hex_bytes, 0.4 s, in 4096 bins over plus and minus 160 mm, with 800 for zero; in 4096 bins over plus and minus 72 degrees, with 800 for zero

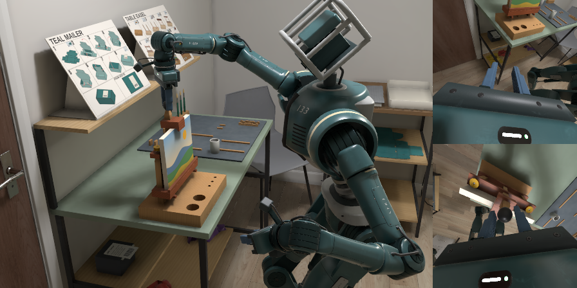R -176 474 1451, -1 100 1, -37 -1 93, 38. L 70 668 967, -48 48 73, 83 1 55, 32. Base. Camera 835, -1 39 92, 100 3 0

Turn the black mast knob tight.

80080480180980430EA68800800800800800800B62800800800
